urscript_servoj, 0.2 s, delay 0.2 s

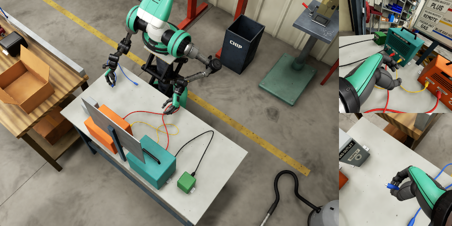R joints 26 13 -24 118 12 -111 116, 480 -93 94, 27 59 -76, 27 -80 -53, 10, tips 15 34 124, 24 58 125, 6 60 125, -10 43 56, -22 41 51. L joints -36 49 41 137 32 -51 102, 446 401 195, 71 -41 -57, -51 -86 -1, 28, tips 15 -26 124, 24 -69 125, 6 -68 125, -10 -40 66, -22 -39 59. Torso joints 290. Base. Camera 1189 1076 1936, -37 -32 -87, -63 77 -1
servoj([0.4473, 0.2334, -0.4222, 2.0581, 0.2103, -1.9362, 2.0206]) # right
rq_move(228) # right
set_thumb([0.015, 0.034, 0.124]) # right
set_index([0.024, 0.058, 0.125]) # right
set_middle([0.006, 0.060, 0.125]) # right
set_ring([-0.010, 0.043, 0.056]) # right
set_little([-0.022, 0.041, 0.051]) # right
servoj([-0.6345, 0.8551, 0.7229, 2.3863, 0.5572, -0.8859, 1.7750]) # left
rq_move(181) # left
set_thumb([0.015, -0.026, 0.124]) # left
set_index([0.024, -0.069, 0.125]) # left
set_middle([0.006, -0.068, 0.125]) # left
set_ring([-0.010, -0.040, 0.066]) # left
set_little([-0.022, -0.039, 0.059]) # left
set_torso([0.290])
set_base([0.000, 0.000, 0.0000])

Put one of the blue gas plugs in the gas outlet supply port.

servoj([0.6887, 0.2187, -0.4656, 1.6470, 0.3709, -1.9084, 2.2123]) # right
rq_move(255) # right
set_thumb([0.019, 0.058, 0.114]) # right
set_index([0.021, 0.045, 0.120]) # right
set_middle([0.005, 0.049, 0.119]) # right
set_ring([-0.010, 0.043, 0.055]) # right
set_little([-0.021, 0.041, 0.051]) # right
servoj([-0.6357, 0.8537, 0.7220, 2.3862, 0.5562, -0.8839, 1.7742]) # left
set_thumb([0.014, -0.026, 0.124]) # left
set_index([0.023, -0.069, 0.125]) # left
set_ring([-0.010, -0.040, 0.065]) # left
set_little([-0.021, -0.039, 0.060]) # left
set_base([0.000, 0.000, -0.0002])
